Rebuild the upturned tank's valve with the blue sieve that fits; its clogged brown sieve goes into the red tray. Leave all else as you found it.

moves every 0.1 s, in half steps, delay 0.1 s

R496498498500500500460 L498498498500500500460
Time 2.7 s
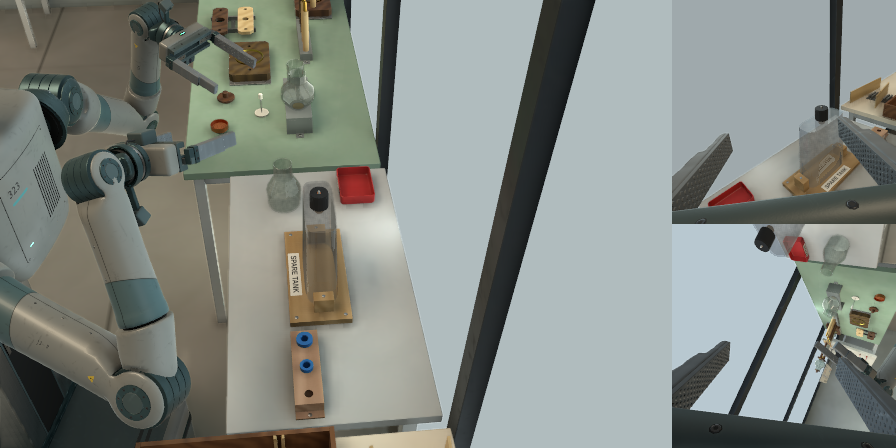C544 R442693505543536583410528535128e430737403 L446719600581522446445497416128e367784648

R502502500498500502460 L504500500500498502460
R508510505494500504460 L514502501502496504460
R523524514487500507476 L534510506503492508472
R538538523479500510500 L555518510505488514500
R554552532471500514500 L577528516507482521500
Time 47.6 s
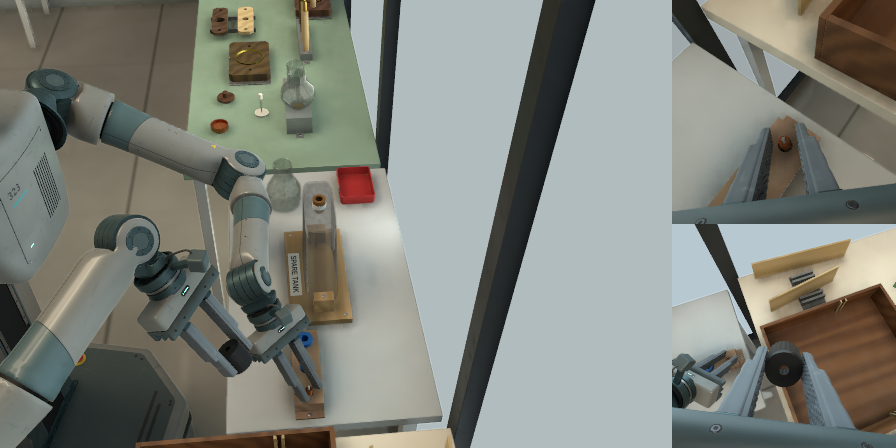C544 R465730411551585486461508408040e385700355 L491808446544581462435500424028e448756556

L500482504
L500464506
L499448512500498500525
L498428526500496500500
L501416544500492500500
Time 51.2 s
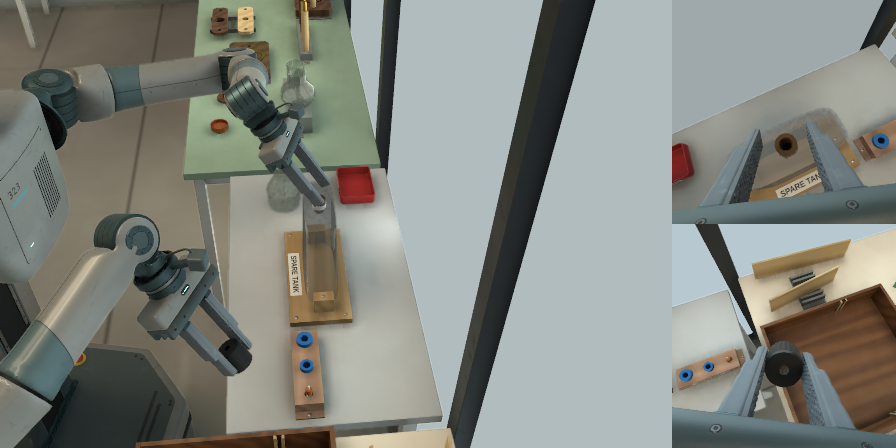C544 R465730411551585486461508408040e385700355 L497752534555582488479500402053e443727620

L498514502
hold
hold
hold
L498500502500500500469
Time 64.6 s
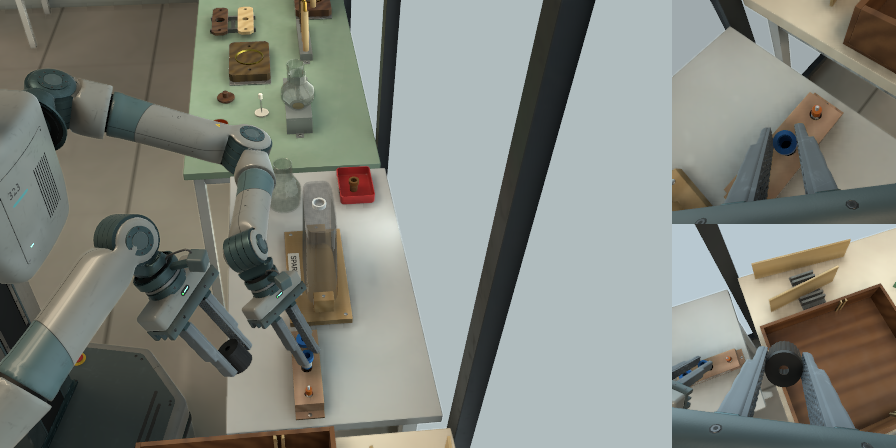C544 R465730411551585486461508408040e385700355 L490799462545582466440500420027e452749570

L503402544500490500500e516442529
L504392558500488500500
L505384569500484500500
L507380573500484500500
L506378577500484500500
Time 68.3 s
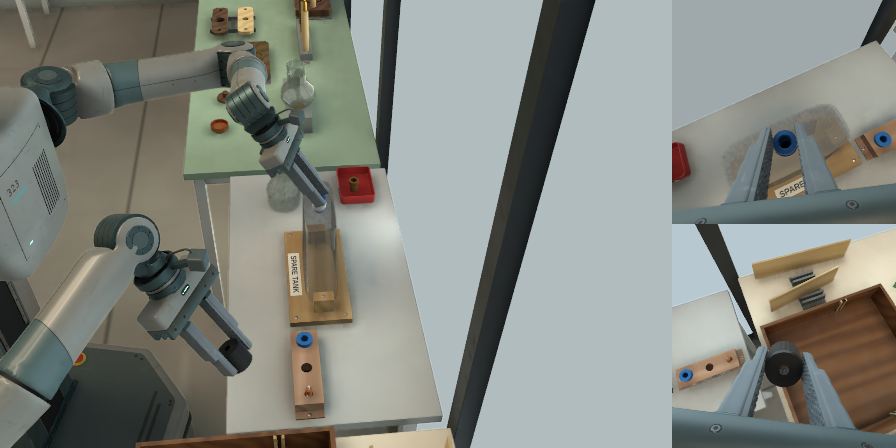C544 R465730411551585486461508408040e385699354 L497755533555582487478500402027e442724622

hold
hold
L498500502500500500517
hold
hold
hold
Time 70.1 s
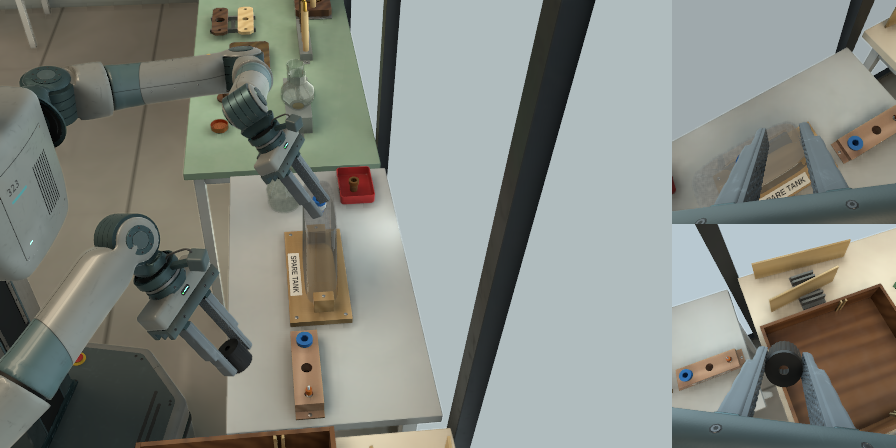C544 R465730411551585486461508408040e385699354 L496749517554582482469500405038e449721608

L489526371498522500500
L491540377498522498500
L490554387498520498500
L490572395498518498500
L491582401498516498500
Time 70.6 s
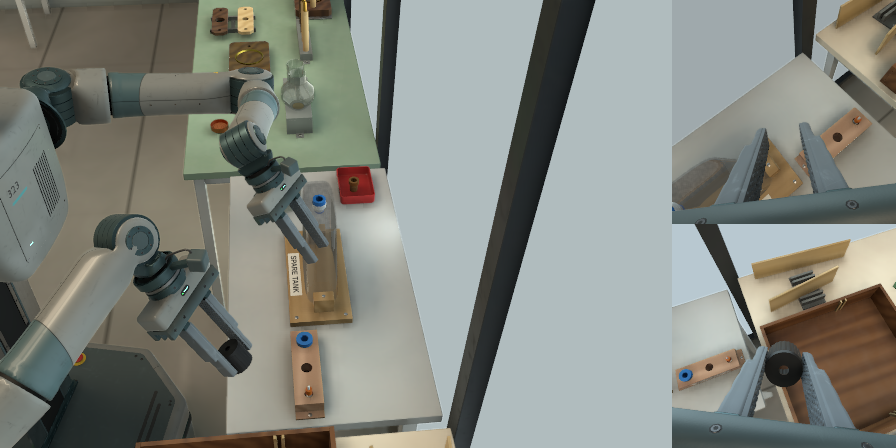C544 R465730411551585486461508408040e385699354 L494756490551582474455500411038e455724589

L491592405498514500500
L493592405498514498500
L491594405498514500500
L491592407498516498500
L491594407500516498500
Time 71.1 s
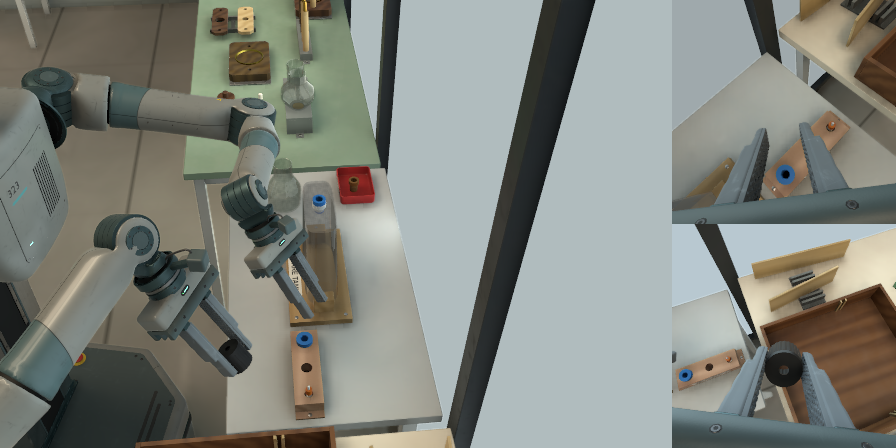C544 R465730411551585486461508408040e385699354 L493774470548582469446500416038e455735574

L491594409500516498500
L492586415498514500500
L493576425498512500500
L494556443498508500500
L495538462498506498500e491514465
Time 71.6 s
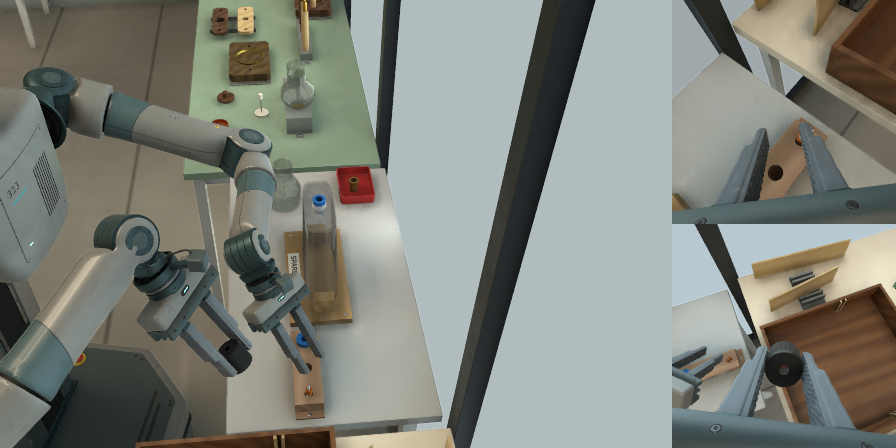C544 R465730411551585486461508408040e385699355 L492793451545582464437500422038e452746560

L495520480e493508481
hold
hold
hold
hold
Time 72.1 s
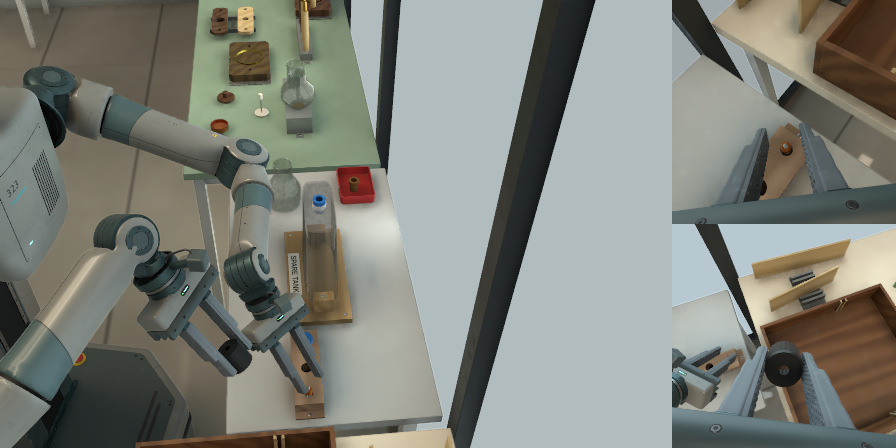C544 R465730411551585486461508408040e385699354 L491799445544581462435500424038e451748556

hold
hold
L500496504
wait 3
L498502502
L498508502
L498518502
L498528502
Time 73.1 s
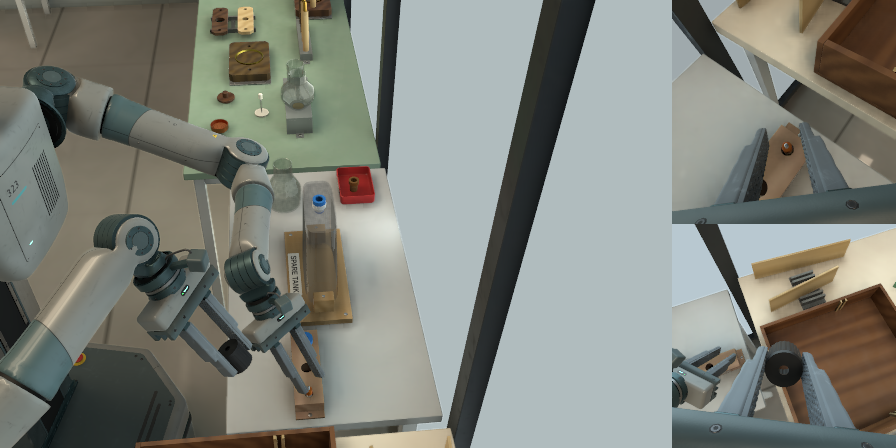C544 R465730411551585486461508408040e385699354 L492800446544581462435500424038e451748556

L498532502
L498534502
L498526504
L498518504
hold
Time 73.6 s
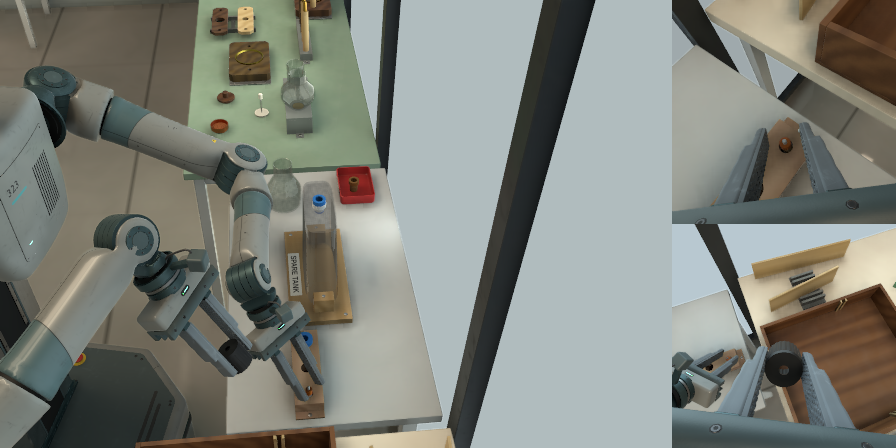C544 R465730411551585486461508408040e385699354 L492806446544581462435500424038e449752556

L500502502
hold
L498498502500500500471
hold
hold
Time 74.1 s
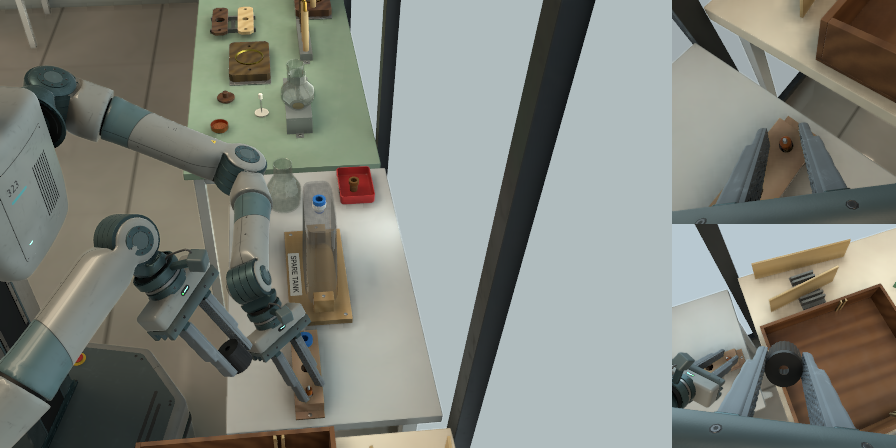C544 R465730411551585486461508408040e385699354 L492807446544581462435500424020e449752556

hold
hold
L500498502500500500496
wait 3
Re506510504 L498492502
L498486502
L498472502
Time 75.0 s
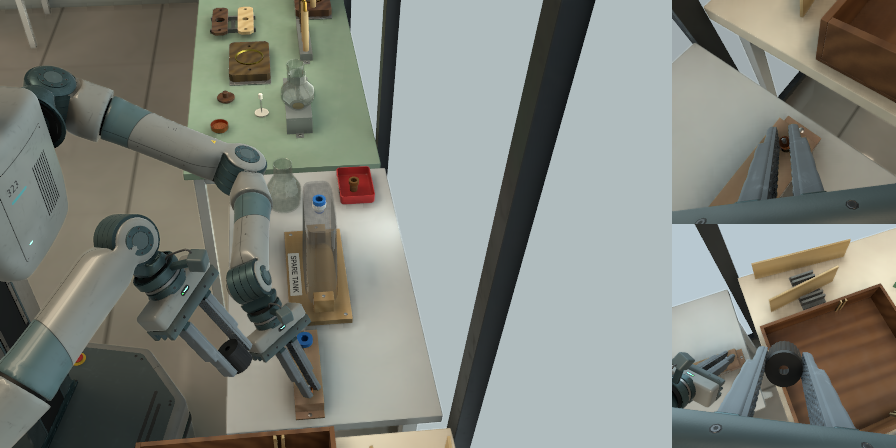C544 R465730411551585486461508408040e385699354 L492807446544581462435500424012e449752556

L498458502
L498446504
L498438506
L501428518500498500500
L500420532500496500500
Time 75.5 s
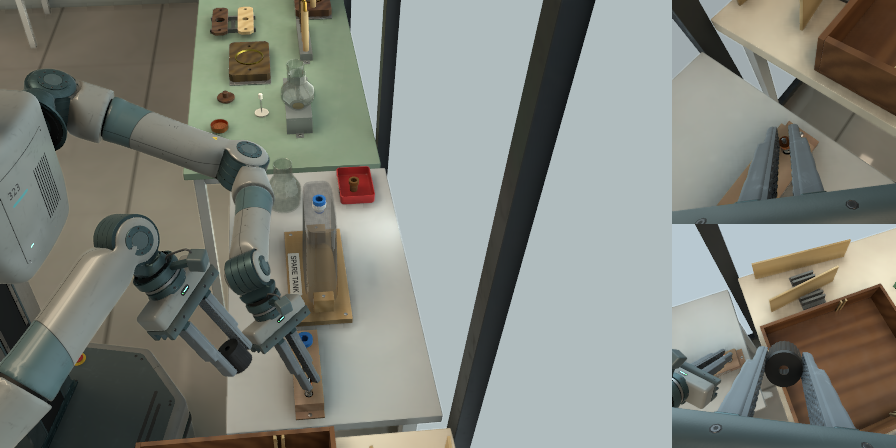C544 R465730411551585486461508408040e385700355 L492799446544581462435500424012e451749556

L500412554500492500500
L501402572500488500500
L502398586500486500500
L503394592500484500500
L503394594500484500500
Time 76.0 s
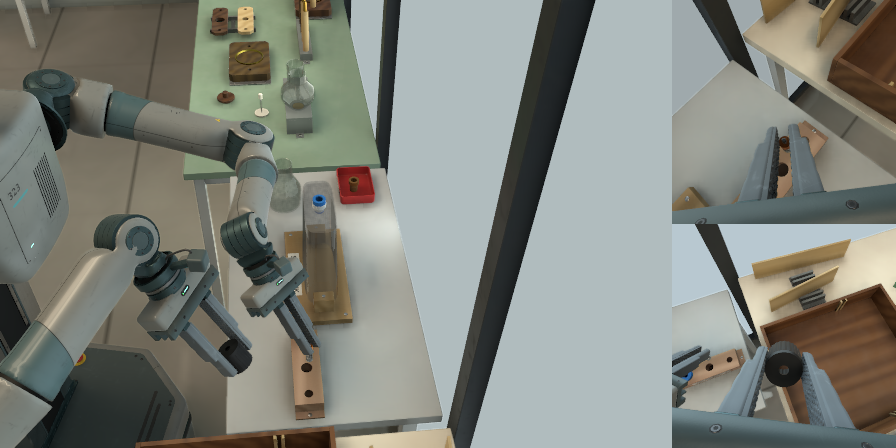C544 R465730411551585486461508408040e385700355 L492781457547581465440500420012e454740564

L503392596500484502500
L503394596502484502500
L503394598502484502500e505430563
L503394598502484500500e501432562
L503398600500482500500
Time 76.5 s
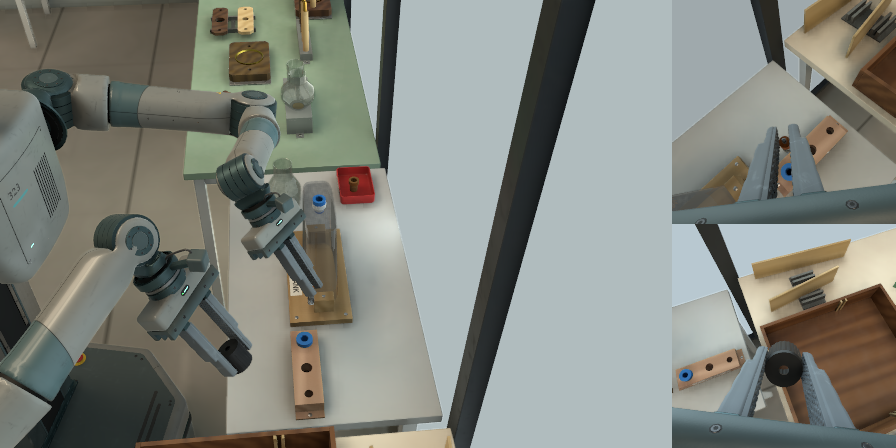C544 R465730411551585486461508408040e385700355 L493760476550581470449500414012e456728578

L502412606500482500500
L504432615500480500500
L507454627500480500500
L508472635502480500500
L510484641500478500500
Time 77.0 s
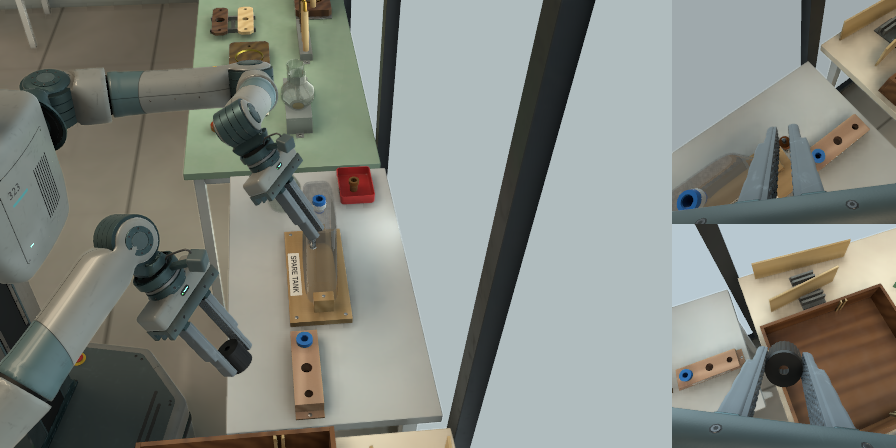C544 R465730411551585486461508408040e385700355 L494743498553581477461500408012e454718593

L507492643500478500500
L506494633500480500500
L505496619502482500500
L503496590502486500500
L501498562502490500500
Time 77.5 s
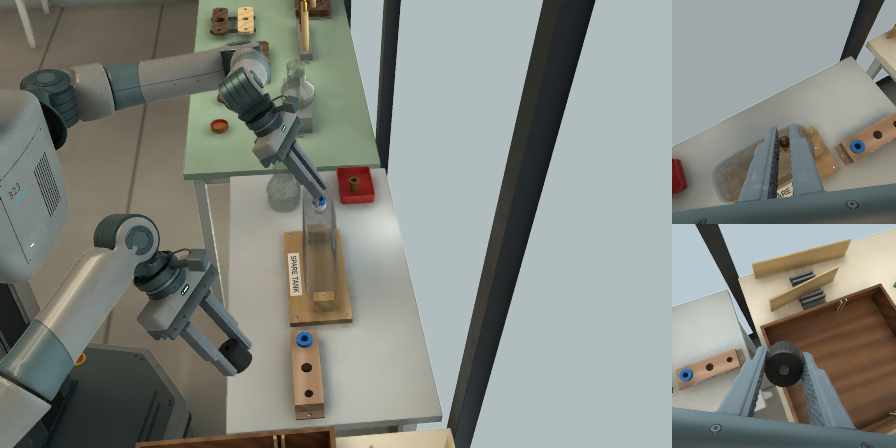C544 R465730411551585486461508408040e385700355 L496741526556581485474500403012e447718614

L501498536
hold
hold
hold
hold
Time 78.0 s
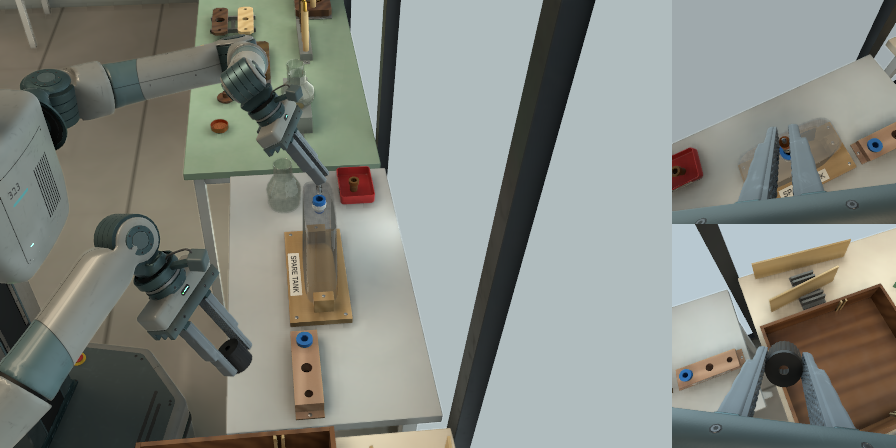C544 R465730411551585486461508408040e385700355 L497741534557581488478500402012e444719619

hold
hold
L496500500
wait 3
L498500500
L498504500
L498510500
L498518500
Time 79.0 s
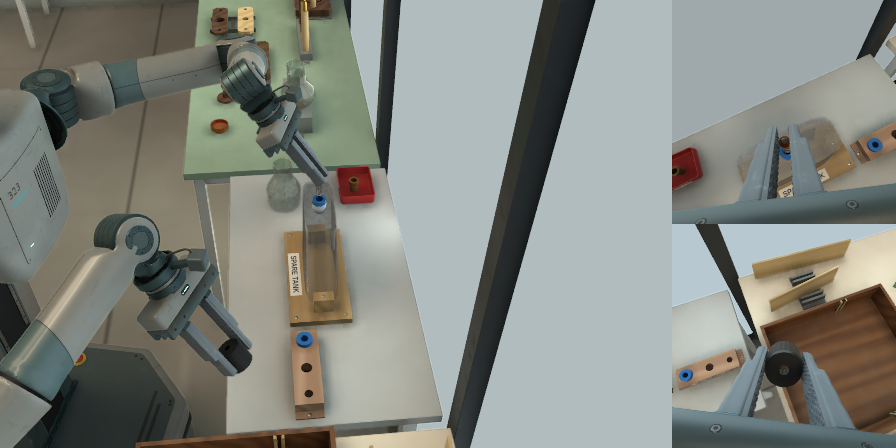C544 R465730411551585486461508408040e385700355 L497741533557581488478500402012e444719619

L498524502
L498530502
L496532502498500500500
L496534502e493518510
L498532502
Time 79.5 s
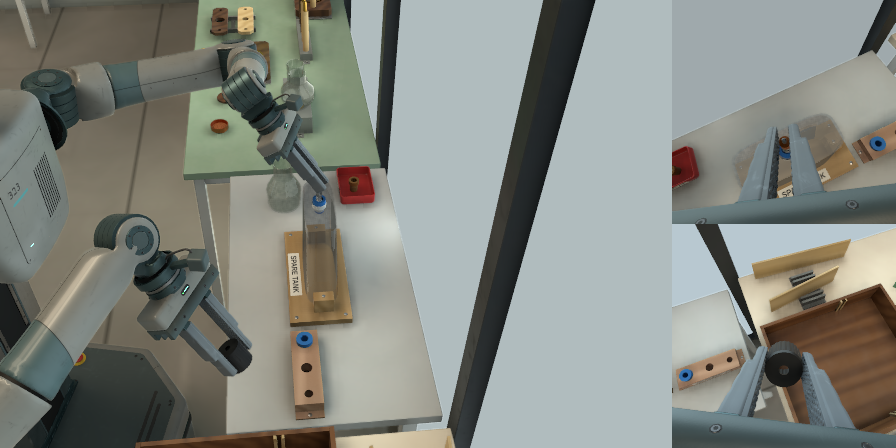C544 R465730411551585486461508408040e385700355 L497747533557581488478500402012e444722620

L498528502
L498522502
L498516500
hold
hold
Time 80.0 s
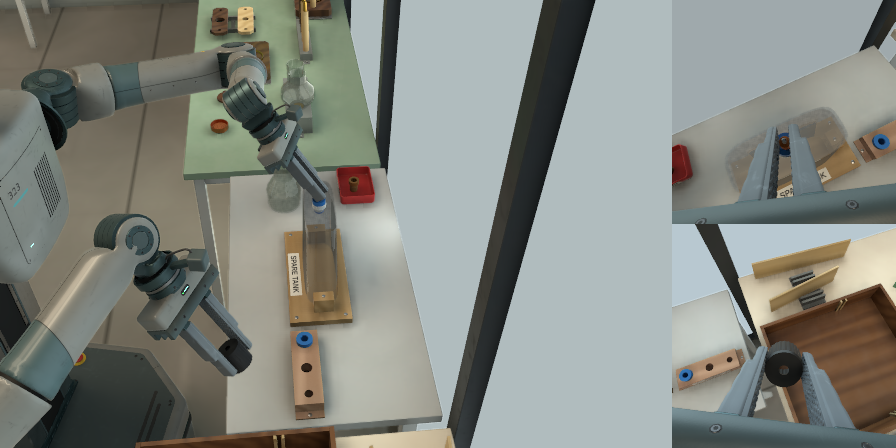C544 R465730411551585486461508408040e385700355 L497752533557581487478500402012e442725621

hold
L498500502500500500516
hold
hold
hold
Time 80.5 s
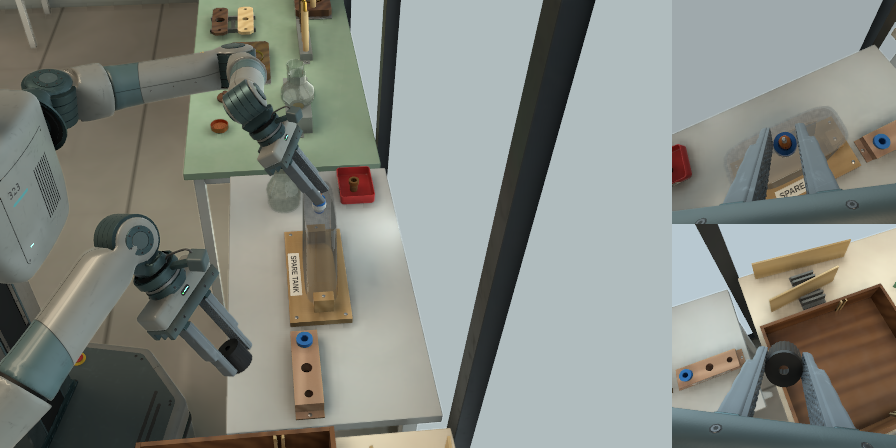C544 R465730411551585486461508408040e385700355 L497753533557581487478500402028e442725621

R499498508 L498494502
R501500518500496502500 L498486500
R507502539498490506500 L498474502
R513504565497482510500 L498460504
R521508592495476512500 L497454516500498500532
R526510614495470516500 L493454536500496502500
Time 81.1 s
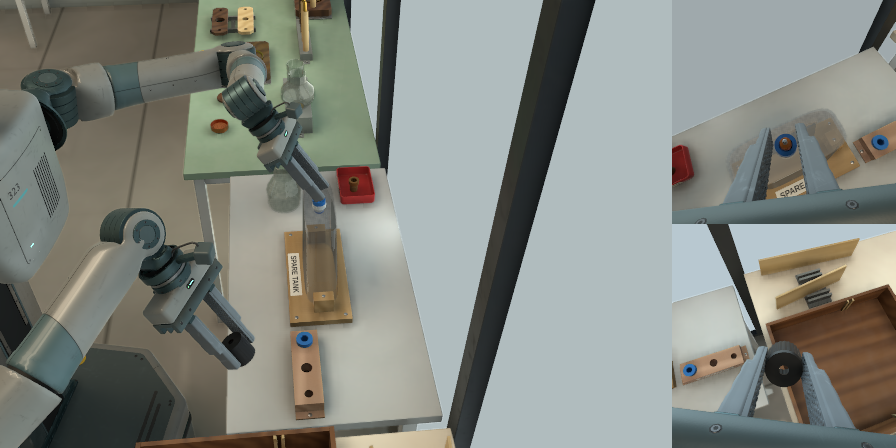C544 R466731416550586487465506406040e389699357 L496750533557581487478500402028e443723621

R529512626495466518500 L491462564500492502500
R528510634495464518500e598484583 L487476591500488502500
R528510636495462518500e594482589 L484490613500486502500
R528510636495462518500 L481500625500484502500
R528510634495462518500 L480504631500484502500
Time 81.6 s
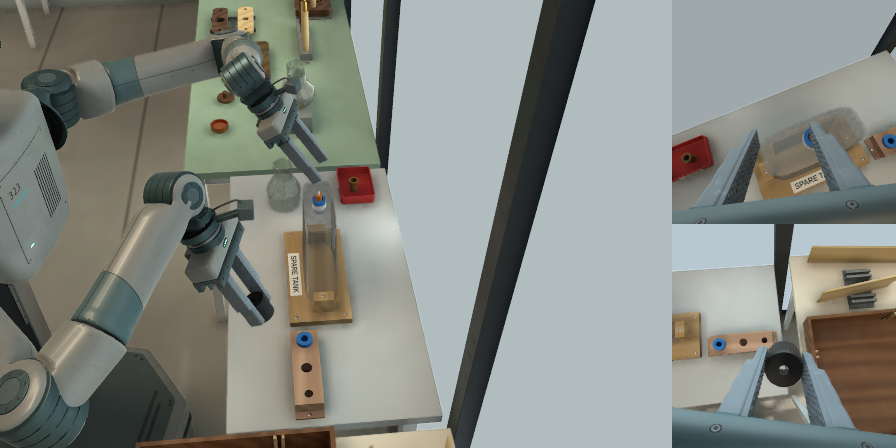C544 R472733441541591494487500401040e408696372 L495743546557582490484500401060e438720629

R528512632495464518500 L480504633502482502500
R528512630497464518500 L480504633502482502500
R528512630497464518500 L480504633502482502500e414492582
R528512630497464518500 L480506631500484502500
R528510630495464516500 L480504631500484502500
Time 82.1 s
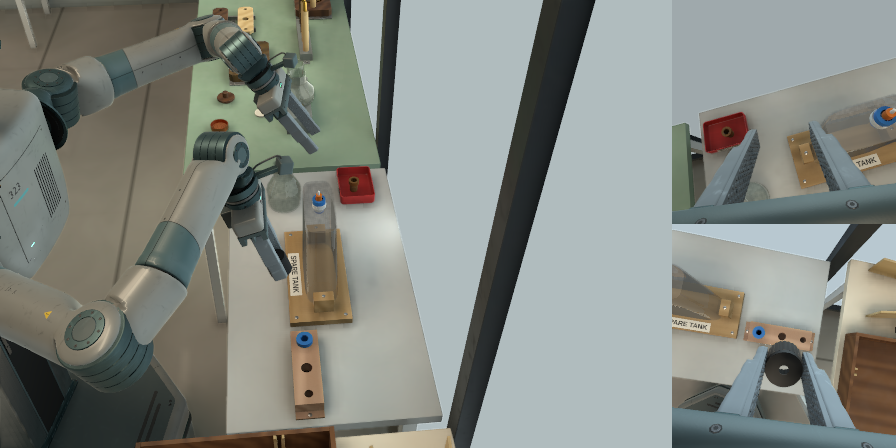C544 R479736468528596500514496401040e425694394 L492745574556583497496500400060e421720648

R528512630495462516500 L481504625500484502500
R529510628495462516500 L483504617502484502500
R527512628497464518500 L485502595502486502500
R529510626497464518500 L489500567
R527510626495464516500 L491500539500494502500
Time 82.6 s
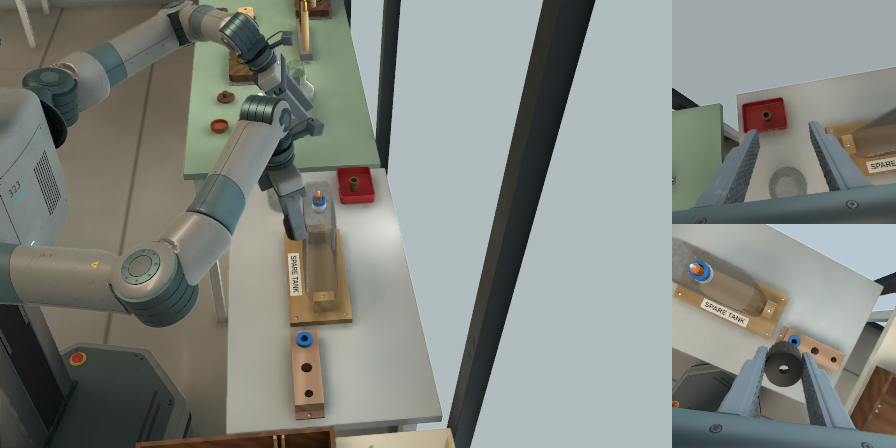C544 R485739496515599502540496409040e437693421 L489746599555583504507500400060e403718661

R527510624495464516500 L495498518
R527510620495468514500
R526512612497474512500
R523514598498482506500
R518516582498488502500
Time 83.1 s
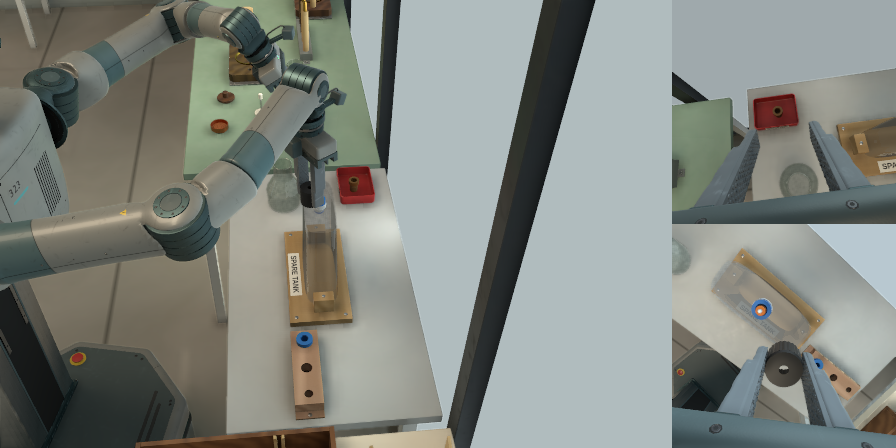C544 R491741522501600501561500421040e440693454 L488746605554584505510500400060e400718663

R514512561500494500500
R509508541
R504504522
R501502508
hold
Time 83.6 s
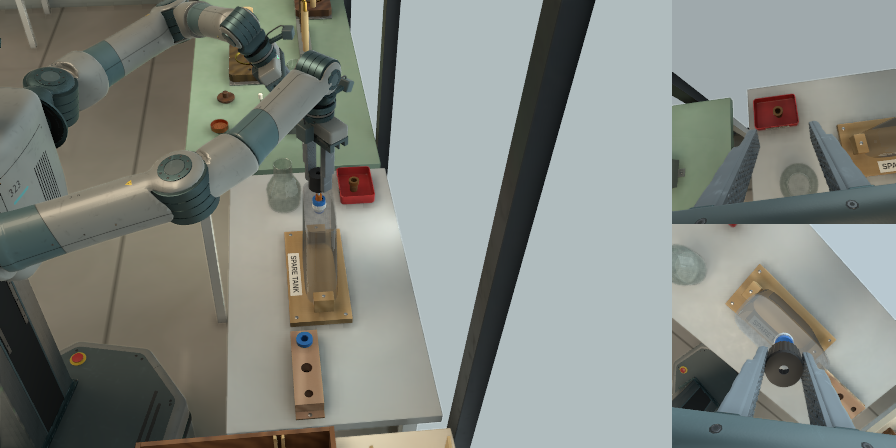C544 R494744535500600500565500424040e438693472 L488746605554584505510500400060e400718663

hold
hold
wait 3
R494498496 L496496496
hold
hold
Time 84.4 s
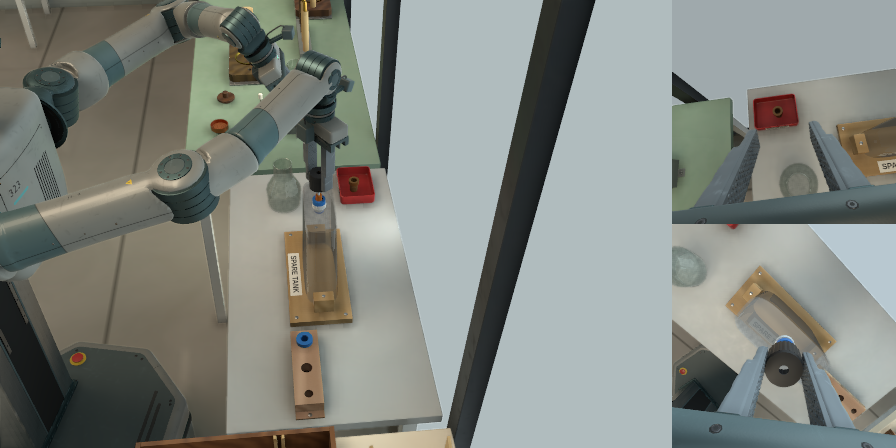C544 R495744535500600500565500424040e438694473 L488746604554584505510500400060e400718663

R496498496
L498498498
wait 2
R496500498
R496504498
R496510498
R498518496
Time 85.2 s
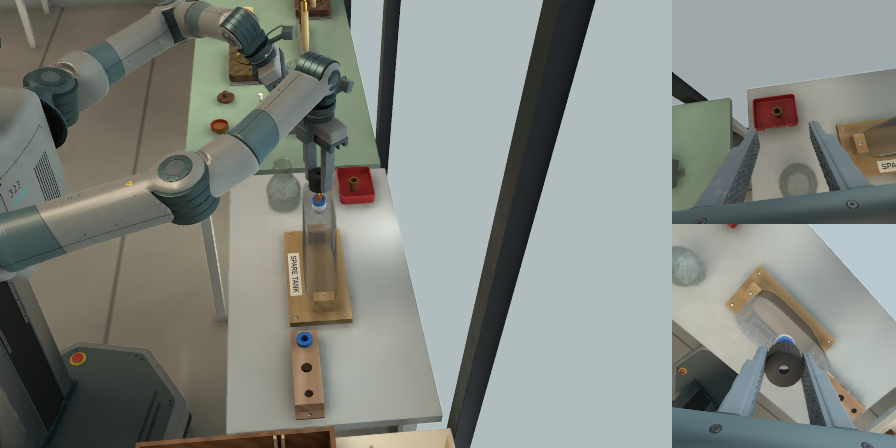C544 R494745535500600500565500424040e438694472 L488746604554584505510500400060e400718662

R498526496
R496530498
R496534498
R496536498
R496534498
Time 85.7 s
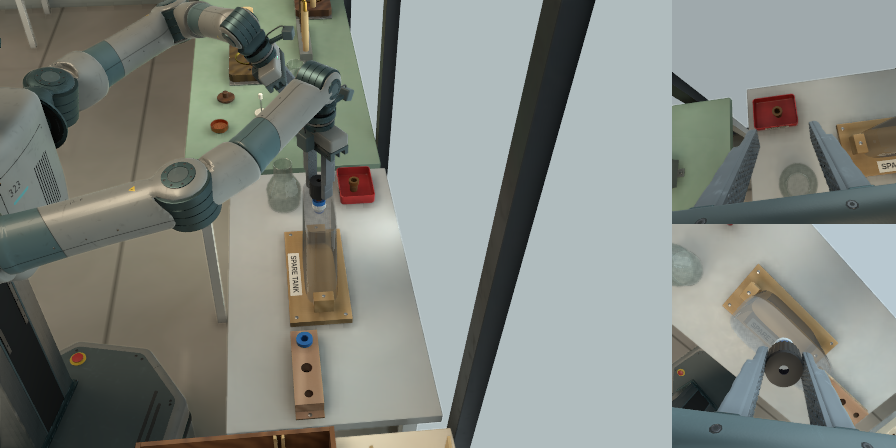C544 R495750534500600500565500424040e439697471 L488746604554584505510500400060e400718662

R496530498
R496522498
R496514498
R496506498
hold
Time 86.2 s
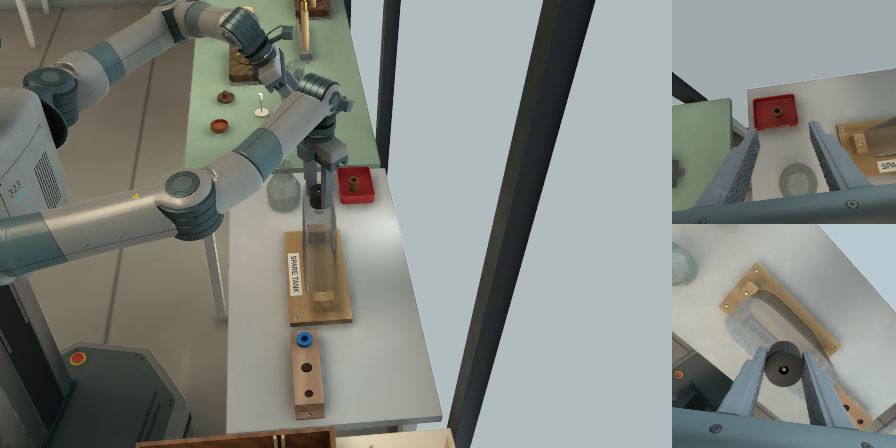C544 R495756535500600500565500424040e440701470 L488746604554584505510500400060e400718662

hold
R496502498500546500500
R496502498500592500500
R496502498500628500500
R496502498500640500500
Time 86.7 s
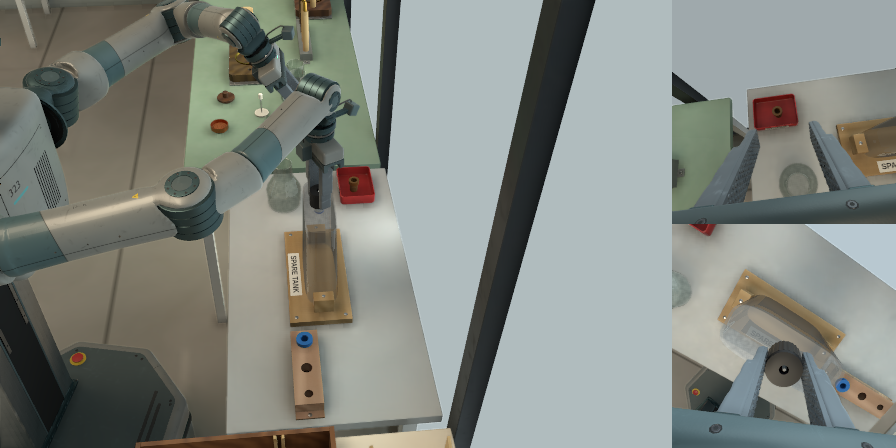C544 R495756535500600500541500409040e440701470 L488746604554584505510500400060e400718662

R496502498500644500500
R496502498500646500500
R496502498500646500500
R496502498500646500500
R496502498500646500500
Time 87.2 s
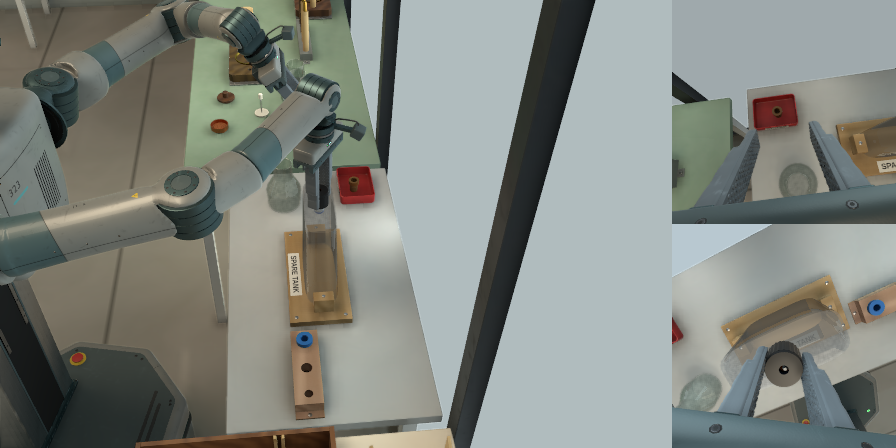C544 R495756534500600500444500417040e440700470 L488746604554584505510500400060e400718662

R496502498500646500500
R496502498500646500500
R496502498500646500500
R496502498500646500500
R498502498500646500500e497510510
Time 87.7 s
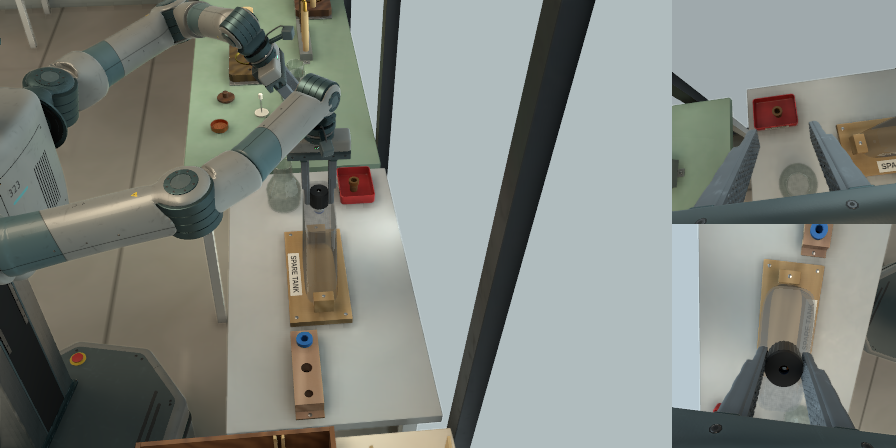C544 R494756534500600500400500505040e439700470 L488746604554584505510500400060e400718662

R498502498500646500500
R498502498500646500500
R498502498500646500500
R498502498500646500500
R498502498500646500500
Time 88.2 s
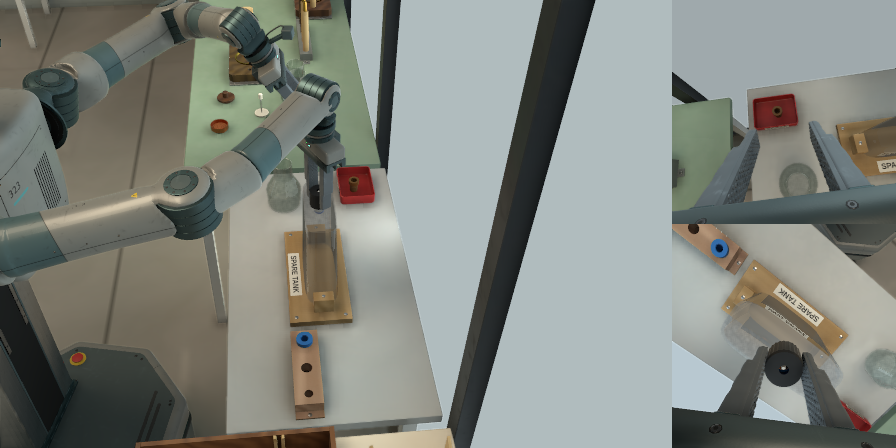C544 R494757534500600500452500588040e439700470 L488746604554584505510500400060e400718662

R498502498500646500500
R498502498500646500500
R498502498500646500500
R498502498500646500500
R498502498500646500500
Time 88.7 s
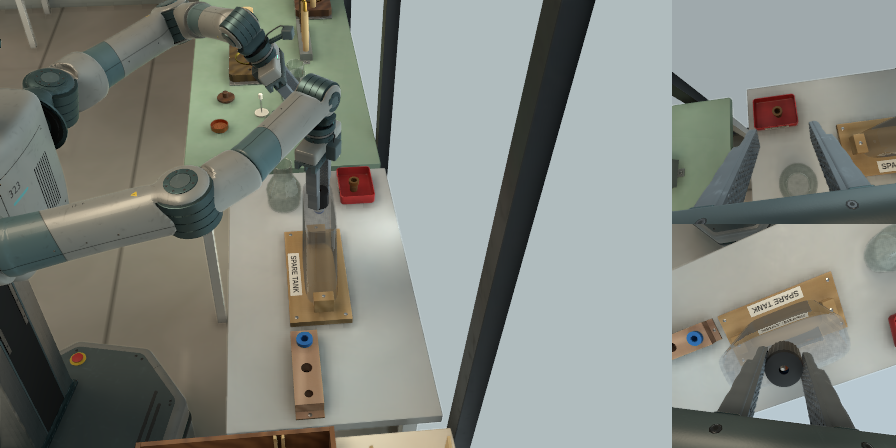C544 R494757535500600500550500586040e439700470 L488746604554584505510500400060e400718662

R498502498500648500500
R498502496500648500500
R498502496500646500500
R498502496500638500500
R498502496500600500500
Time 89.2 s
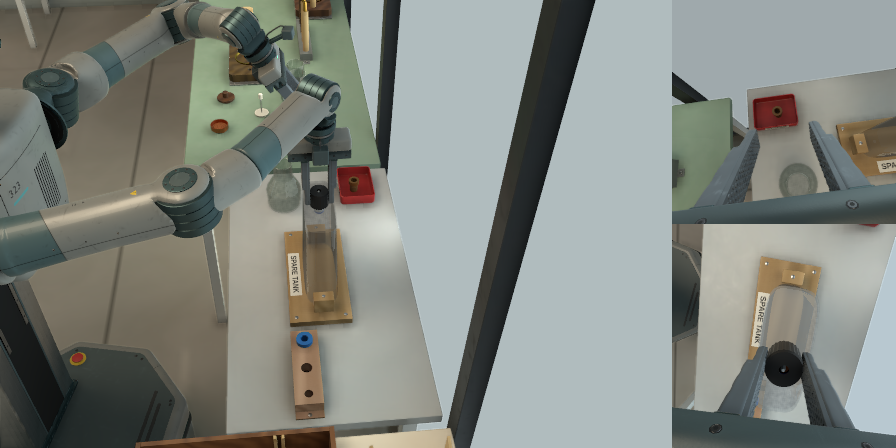C544 R494757535500600500600500502040e439699470 L488746604554584505510500400060e400718662

R498502496500558500500
hold
hold
hold
hold
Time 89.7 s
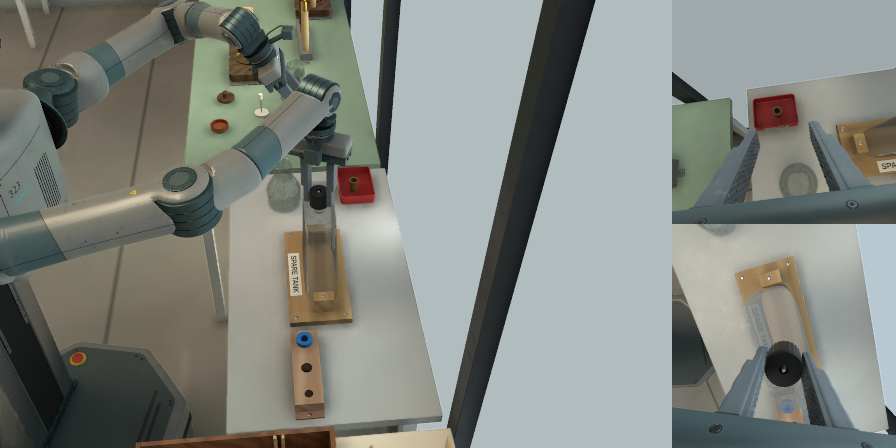C544 R495757535500600500595500468040e439699470 L488746604554584505510500400060e400718662

R496502496500500500511
hold
hold
hold
R496496500500476498500
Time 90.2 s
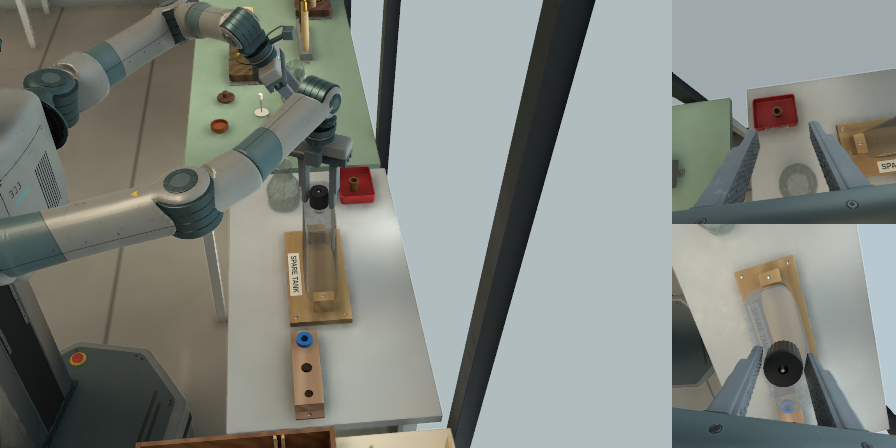C544 R495757534500600500595500468051e439699469 L488746604554584505510500400060e400718662

R496496500500432498500
R498496498500392500500
R498496498500368500500
R498496498500360500500
R496496498500356498500
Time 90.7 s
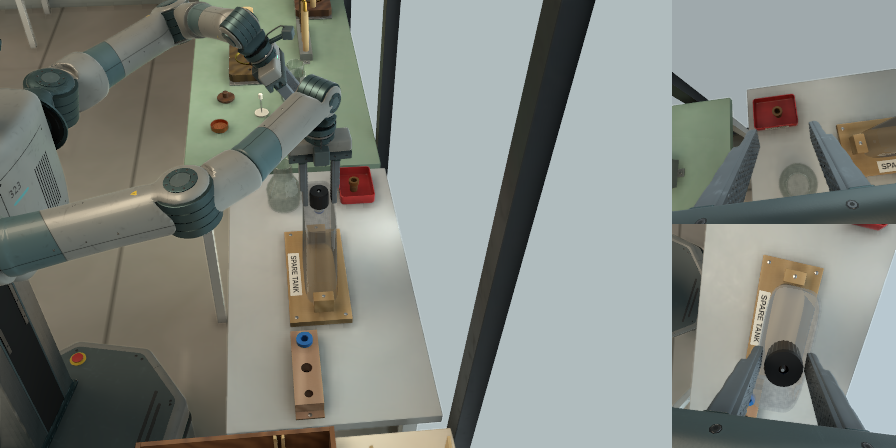C544 R495757534500600500597500525051e439699470 L488746604554584505510500400060e400718662

R496496498500356498500
R496496498500356500500
R496496498500356500500
R496498498500356500500
R496498498500356500500
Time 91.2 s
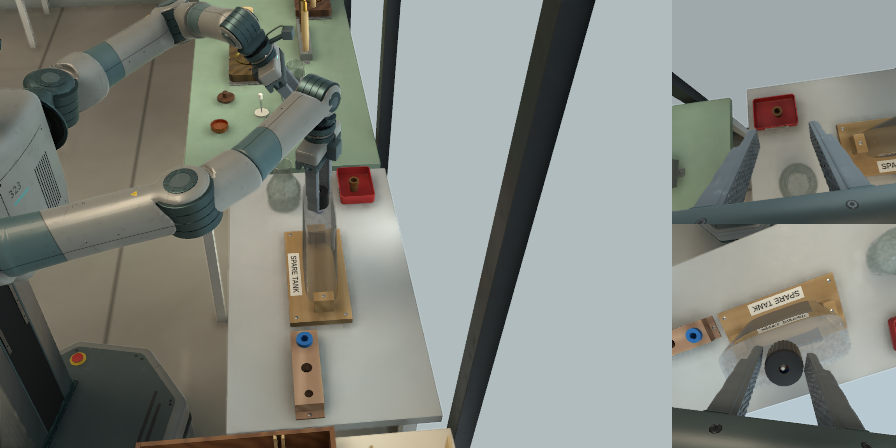C544 R495757535500600500538500592051e439699470 L488746604554584505510500400060e400718662

R496498498500356500500
R496498498500356500500
R496498498500356500500
R498498498500356500500
R498498498500356500500
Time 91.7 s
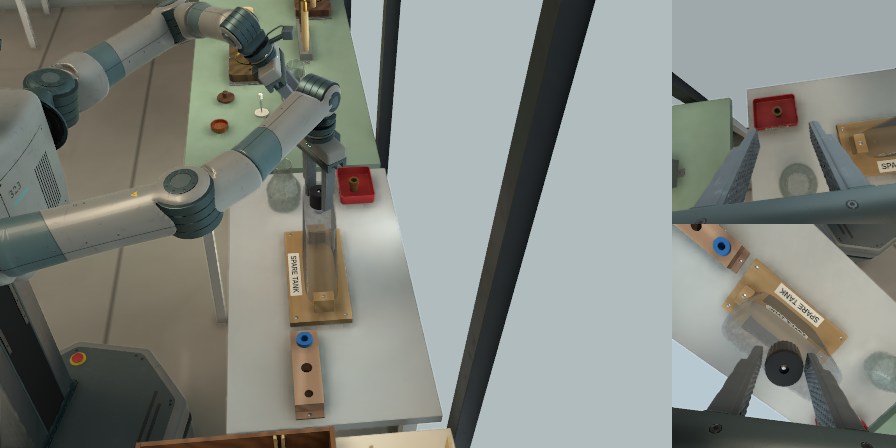C544 R494757534500600500433500574051e439700470 L488746604554584505510500400060e400718662

R498498498500356500500
R496498498500356500500
R496498498500356500500
R496498498500356500500
R496498498500356500500
